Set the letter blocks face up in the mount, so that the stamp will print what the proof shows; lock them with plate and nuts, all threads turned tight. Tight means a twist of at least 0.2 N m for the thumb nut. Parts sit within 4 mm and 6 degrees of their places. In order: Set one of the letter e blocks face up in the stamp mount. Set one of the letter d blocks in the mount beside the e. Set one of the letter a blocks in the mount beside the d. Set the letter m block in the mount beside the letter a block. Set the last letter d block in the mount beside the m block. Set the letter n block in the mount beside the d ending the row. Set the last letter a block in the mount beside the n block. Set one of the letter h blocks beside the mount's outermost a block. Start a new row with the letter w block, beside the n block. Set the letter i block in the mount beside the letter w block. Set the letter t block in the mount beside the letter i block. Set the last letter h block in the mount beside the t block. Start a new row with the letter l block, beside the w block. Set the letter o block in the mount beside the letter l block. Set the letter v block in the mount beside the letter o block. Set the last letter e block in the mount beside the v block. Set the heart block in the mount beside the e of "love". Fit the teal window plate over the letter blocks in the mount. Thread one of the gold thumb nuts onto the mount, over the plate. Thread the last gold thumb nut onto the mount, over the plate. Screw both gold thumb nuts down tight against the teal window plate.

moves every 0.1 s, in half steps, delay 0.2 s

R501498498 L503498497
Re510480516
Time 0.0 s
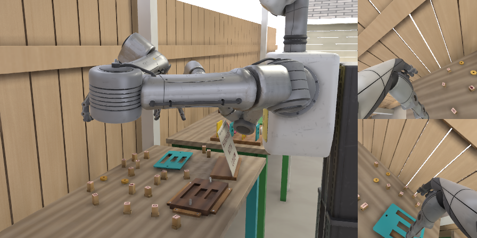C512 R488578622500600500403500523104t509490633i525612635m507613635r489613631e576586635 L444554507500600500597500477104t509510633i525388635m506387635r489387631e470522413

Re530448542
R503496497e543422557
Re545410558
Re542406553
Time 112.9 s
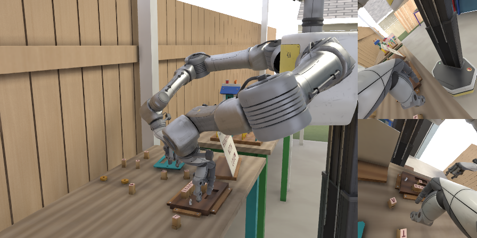C512 R490615578502600501563500422013t515530634i517572635m507547577r489544571e523522649 L517608486500600500447500415025t514478634i516420636m507453580r489456571e542526396

R402500611487548533500m499500502e547514544
R406502607489546533500m500500502e540518533
R415512596494542532500e530524521
R427522580496536529500e519532509
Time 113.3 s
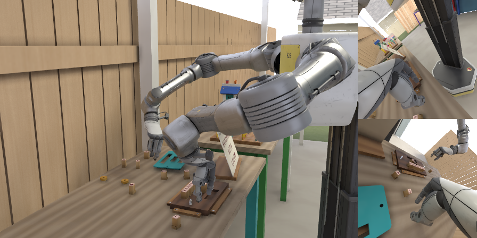C512 R466615604476597492529499404013t515530634i517572635m506547579r489544572e538523664 L517608486500600500447500415025t514478634i516420636m507453580r489456571e542526396

R452524551498524520500e510532501
R475520523499514513500e501524496
R492514503e495514493
hold
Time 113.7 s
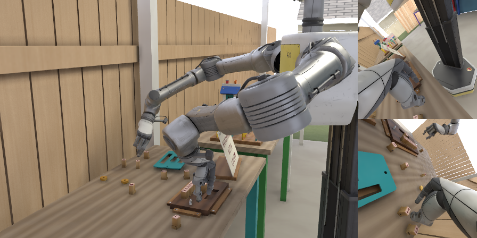C512 R452619620459591496508500400013t515530634i517572635m507547580r489544572e541529665 L517608486500600500447500415025t514478634i516420636m507453580r489456571e542526396

hold
hold
hold
hold
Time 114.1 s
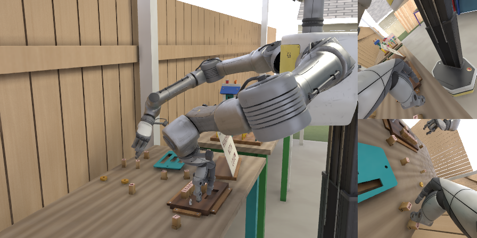C512 R451620620458591497506500400013t515530634i517572635m507547580r489544572e541529665 L517608486500600500447500415025t514478634i516420636m507453580r489456571e542526396

R503496497
R501496496
hold
hold
hold
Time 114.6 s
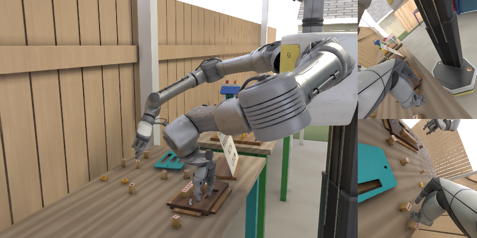C512 R451620619458591497506500400013t515530634i517572635m507547580r489544572e541529665 L517608486500600500447500415025t514478634i516420636m507453580r489456571e542526396

R504504498t499497500i499503500
R505512497
R505526497
R504534495i500501500
R504530495
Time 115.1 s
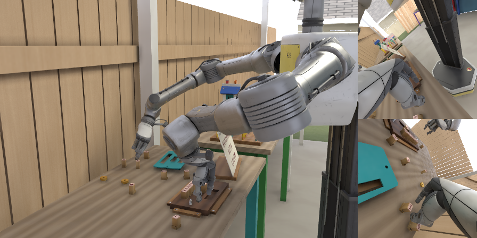C512 R451622619458591497506500400017t515527634i516574635m507547581r489544572e540530665 L517608486500600500447500415025t514478634i516420636m507453580r489456571e542526396

R503518497
hold
hold
hold
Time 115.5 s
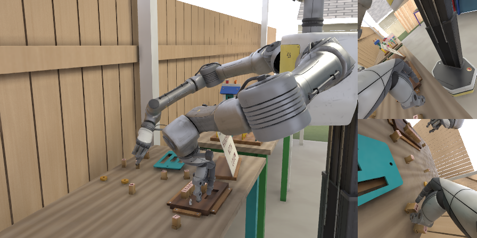C512 R451627618458591497506500400018t515527634i516574635m507547581r489544572e540534663 L517608486500600500447500415025t514478634i516420636m507453580r489456571e542526396

R503498500
hold
R502498501
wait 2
R503498500
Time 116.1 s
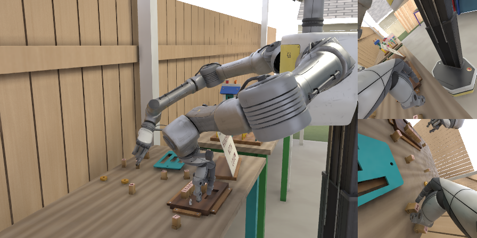C512 R451627619458591497506500400018t515527634i516574635m507547581r489544572e540534663 L517608486500600500447500415025t514478634i516420636m507453580r489456571e542526396

hold
Rt500501500i500498500
Rt501504500i500495500
hold
Rt501504500i500495500
Rt500503500i500495500
Rt500503500i500495500
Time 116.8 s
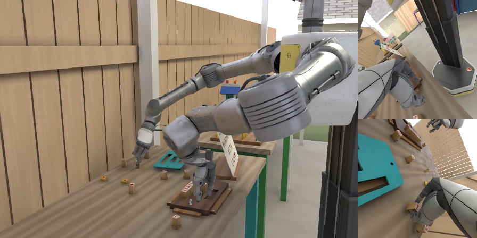C512 R451627619458591497506500400012t515530634i516570635m507547580r489544572e540534663 L517608486500600500447500415025t514478634i516420636m507453580r489456571e542526396

Rt501503500i501495500
Rt500499500i500498499
Rt500504499i501495498m500500499r500500499
Rt500509498i501491497m500500496r500500497
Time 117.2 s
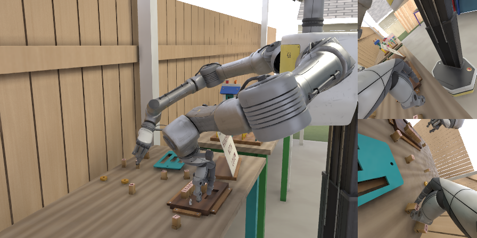C512 R451627619458591497506500400008t516532634i517566636m507547580r489544572e540534663 L517608486500600500447500415025t514478634i516420636m507453580r489456571e542526396

R503496500t501512497i502490497
R503482500t501511497m500500496r500500497
R504464498t501512497m500500497r500500497
R508434491500498500500t501511497i501490497m500500497r500500497e498454511
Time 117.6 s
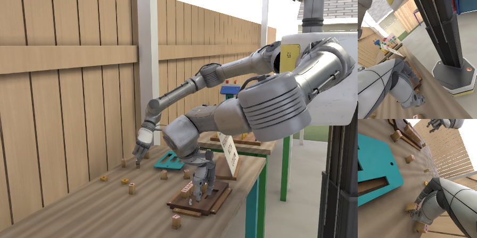C512 R451627619458591497506500400007t516533634i517564635m507547577r489544569e540534663 L517608486500600500447500415025t514478634i516420636m507453580r489456571e542526396

R516414482500492500500t501511497m500500497r500500497
R537426458500482500500
R561458434500472500500t501511497m500500497r500501497
R581484411498464499500e499486502
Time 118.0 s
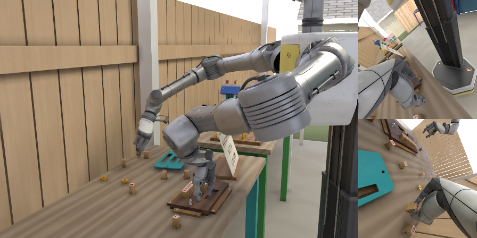C512 R455612615458590495512500401007t516533634i517565635m507547573r489544565e542523668 L517608486500600500447500415025t514478634i516420636m507453580r489456571e542526396

R593494398498458499500t501511497m500500497r500501497
R597498393498454499500
R598500392500454500500t501511497m500501498r500501498
R599500390500454500500e473510476
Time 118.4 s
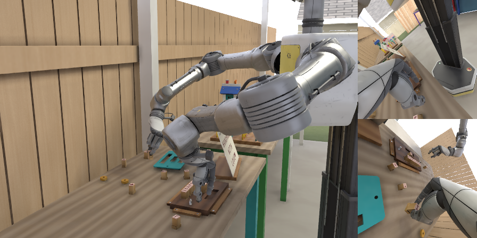C512 R470610597460590485535500407007t516533634i517565635m507547570r489545562e543521668 L517608486500600500447500415025t514478634i516420636m507453580r489456571e542527396

R598498389498454499500e464510468
R596498390500454497500e456512462
R596500390500454497500e452518455
R595498392500454500500e447518445
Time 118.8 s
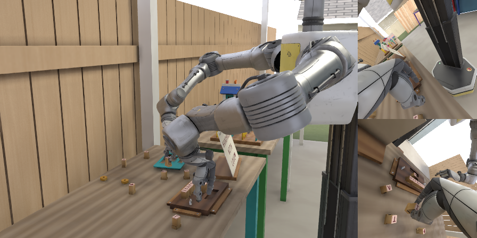C512 R490610575467590473564500423007t516533634i517565635m507548569r489546560e539521665 L517608486500600500447500415025t514478634i516420636m507453580r489456571e542526396

R594498393500456500500e447522440
R587506404498460499500e449528437
R574512419498466499500e455530436
R549514447498478499500
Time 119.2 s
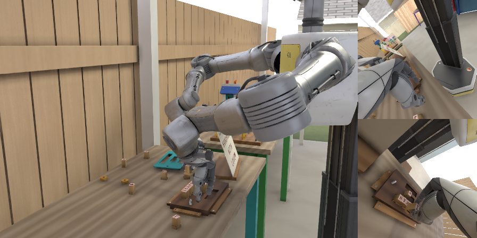C512 R510611552477591465585501447007t516533634i517565635m507548569r489546560e529524655 L517608485500600500447500415025t514478634i516420636m507453580r489456571e542526396

R525512471500488500500
R511508491
hold
R503500503
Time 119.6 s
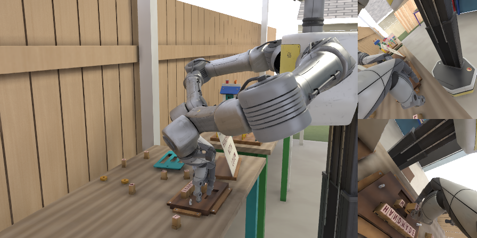C512 R519614542483591462592500460007t516533634i517565635m507548569r489546560e522529645 L517608485500600500447500415025t514478634i516420636m507453580r489456571e542526396

hold
hold
hold
R504506501500502503500
R507514501502506507500
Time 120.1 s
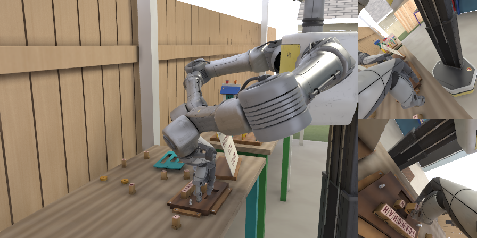C512 R519614542483591461592500460007t516533634i517565635m507548569r489546560e522530645 L517608485500600500447500415025t514478634i516420636m507453580r489456571e542526396

R508522499503504508500
R508526499504502511500
R507526501503500508500
R506522502502500507500
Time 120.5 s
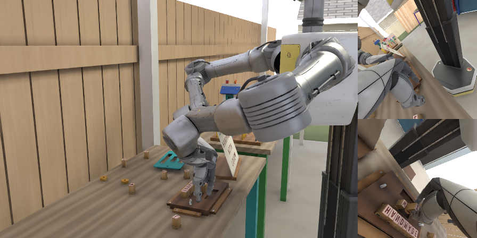C512 R519618542478591464591505458007t516533634i517565635m507548569r489546560e522532644 L517608485500600500447500415025t514478634i516420636m507453580r489456571e542526396

R502516501
R503512500
R506508500
hold
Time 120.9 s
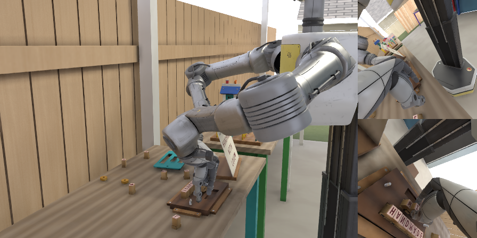C512 R520622542475590465590509458007t516533634i517565635m507548569r489546560e522534644 L517608485500600500447500415025t514478634i516420636m507453580r489456571e542526396

R507500498502500501500
R506498500500500500500
R503502503497500495500
R499504504495500490500e495496496
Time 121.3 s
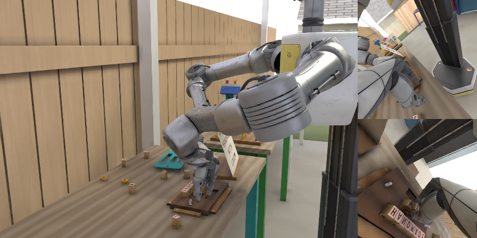C512 R520623542474590465590509458007t516533634i517565635m507548569r489546560e523535644 L517608485500600500447500415025t514478634i516420636m507453580r489456571e542526396

R496504505495500488500
R496502505496500489500
R499502504
R502502504
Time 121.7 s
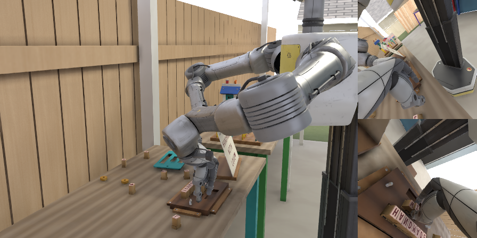C512 R520624542479590463590503458007t516533634i517565635m507548568r489546560e522534643 L517608485500600500447500415025t514478634i516420636m507453580r489456571e542526396

R503504503500500500500
hold
R502502501
hold
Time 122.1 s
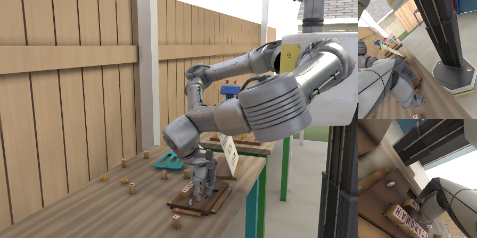C512 R520625542482591462591500458007t516533634i517565635m507548568r489546560e523535644 L517608485500600500447500415025t514478634i516420636m507453580r489456571e542526396

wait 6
Rt501505499i501495499
R503498503t500499500i500499500
Ri500501500
hold
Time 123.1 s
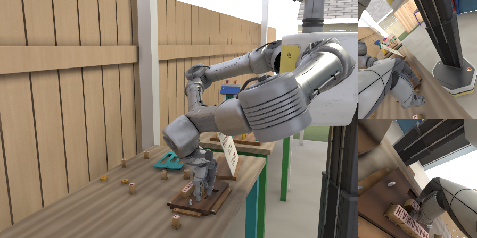C512 R520625542482591462591500458008t516533634i517566636m507548568r489546560e523536644 L517608485500600500447500415025t514478634i516420636m507453580r489456571e542526396

R503498500t500499500i500501500
R506496500
R506484500t500497500i500503500
R503464500
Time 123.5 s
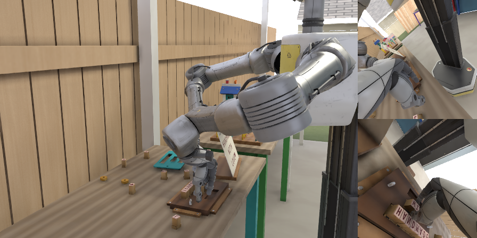C512 R520625542482591462591500457010t515531634i517567636m507548568r489546560e523535644 L517608485500600500447500415025t514478634i516420636m507453580r489456571e542526396

R500428503t500499500i500504500m500499503r500499504e495452512 L499498510500496500500
R496398505500502500500i499502500m500500505r500499506e495430517 L496498523500488500500
R480380514503506497500m500499504r500499506e500420521 L482498554500472500500
R456378528507512495500m499499507r500499506e506414524 L472498587499454502500
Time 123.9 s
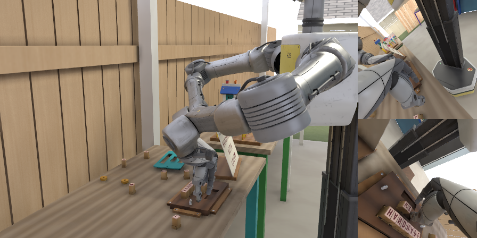C512 R520615543482591462590500457014t515529634i517571636m507548570r489545563e522531645 L517608487500600500448500414025t514478634i516420636m507453580r489456571e542527396

R422394549512522492500m499499506r500499505 L461500614499440502500
R395418565516530488500m500500505 L455500633502432501500
R377454576518534486500e505464507 L452506642502426501500
R372480579518534486500m500501502e494484495 L452512642503424503500
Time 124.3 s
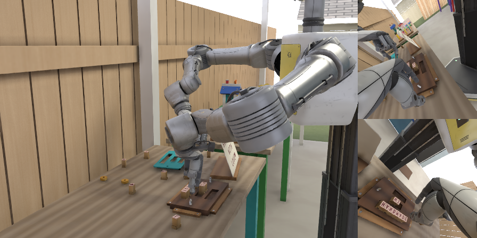C512 R508592550481593470585500447013t515529634i516571636m507546578r489544570e524513650 L510609505500600499480499402025t514478634i516420636m507453580r489456571e536533402

R370494578519536485500e485496481 L452516642502424504500
R373498578517536483500e477504472 L454518640502424504500
R372500579517536483500e469508459 L454518640502424504500
R372498579515536483500e464512450 L452518642502424504500
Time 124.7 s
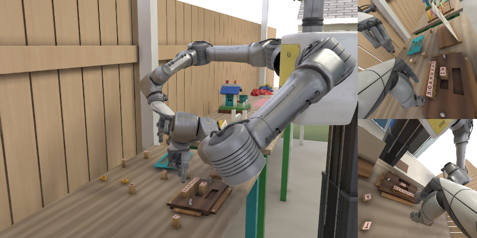C512 R482588567486598486569499428014t515529634i516571636m507547580r489544571e524508651 L499611534501600499532498405025t514478634i516420636m507453580r489456571e529556422

R384498571513532485500 L452520642502424504500
R402498560512528486500 L455520636499426504500
R436500540508518491500 L461520623499432504500
R467498519505510497500 L467514604499444504500
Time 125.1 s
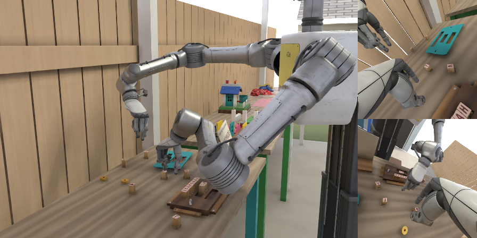C512 R455588584498600497549498413014t515529634i516571636m507547580r489544571e516512639 L488617566502600500580498440025t514478634i516420636m507453580r489456571e529579466

R490498505 L479510569502462504500
L491504535502478504500
L496502510
hold
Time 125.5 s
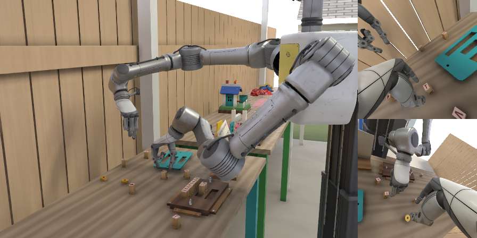C512 R450588587500600499545499411014t515529634i516571636m507547580r489544571e514513635 L482619582501600500593499464025t514477634i516420636m507453580r489456571e532581487

hold
hold
hold
hold
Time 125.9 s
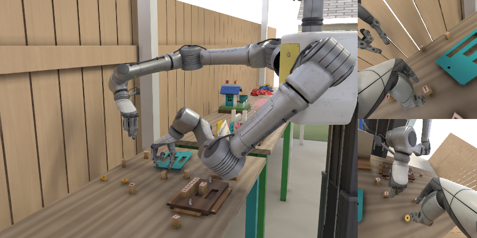C512 R450588587500600500545500411014t515529634i516571636m507547580r489544571e514513635 L482619582500600500594500466025t514477634i516420636m507453580r489456571e532581489

hold
R502496494 L502496494
hold
L503498497
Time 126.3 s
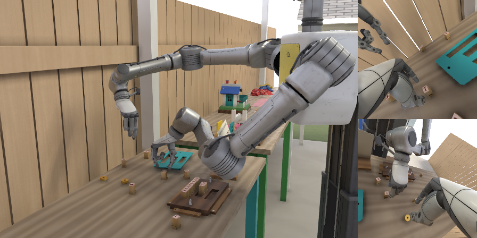C512 R450588587500600500545500411014t515529634i516571636m507547580r489544571e514513635 L482619583500600500594500466025t514477634i516420636m507453580r489456571e532581489

R504498498
hold
L503502500t501496500i500505500
L502508501t500496499i500505499
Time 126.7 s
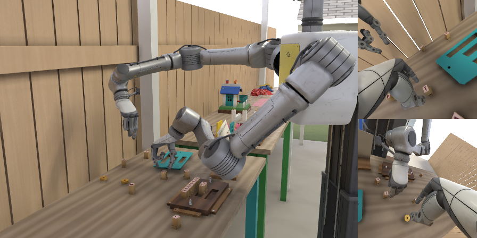C512 R450588587500600500545500411014t515529634i516571636m507547580r489544571e514513635 L482619582500600500594500466025t514477634i516420636m507453580r489456571e532581489

L502518507t500499500i500502500
L504530511t500499500i500502500
L504532511t500496499i500505499r500500499
L502524504t500499500i500501500r500500501e501502508
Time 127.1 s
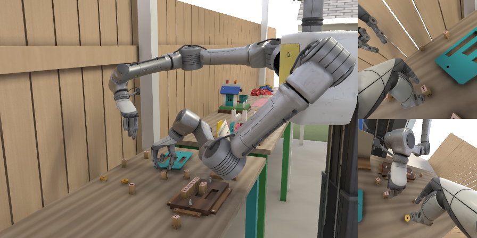C512 R450588587500600500545500411014t515529634i516571636m507547580r489544571e514513635 L482622583500600500594500466020t514475634i517424635m507453580r489456571e533581490

L501514498e496500502
Lr500500501
hold
hold
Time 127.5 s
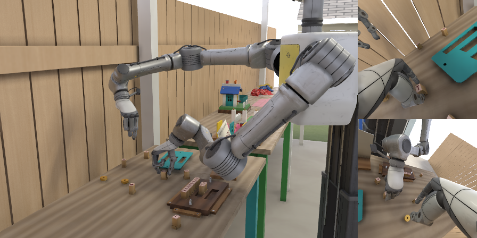C512 R450588587500600500545500411014t515529634i516571636m507547580r489544571e514513635 L482627585500600500594500466018t515474634i517426636m507453580r489456572e534582491

hold
Rt499497500i500504500 Lt501497500i500504500
Rt499494500i500507500 Lt501495500i500505500
Rt499493500i500507500 Li500506500
Lt501496500i500506500
Lt500497500i500506500
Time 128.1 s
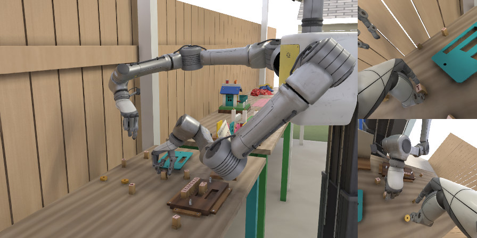C512 R450588587500600500545500411018t515527634i516575636m507548580r489544571e514513635 L482627585500600500594500466014t515471634i517428636m507453580r489456572e534582491

Lt500497500i500506500
Lt500501500i500502499
Lt500496499i501505498r500500499
Lt501490498i502509497m500500497r500500497
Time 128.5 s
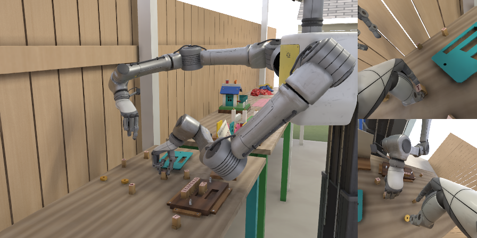C512 R450588587500600500545500411025t514522634i516579636m507548580r489544571e514513635 L482627585500600500594500466008t515468634i517434636m507453580r489456572e534582491

Lt501487497i502510497r500500497
L503490497t501488497m500500496r500500497
L503476497t501489497i501512497m500500497r500500497
L505450494t501489497m500500497r500500497
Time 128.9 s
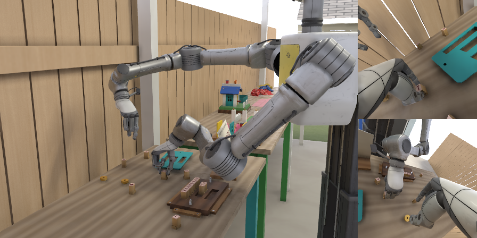C512 R450588587500600500545500411025t514522634i516579636m507548580r489544571e514513635 L482627585500600500594500466007t516467634i518435635m507453577r489456569e534582491

L511420488t501489497m500500497r500500497
L525418469
L546444439498502499500t501489497m500500497r500499497e497506446
L565474408498504499500t501489497m500500497r500499497e513524416
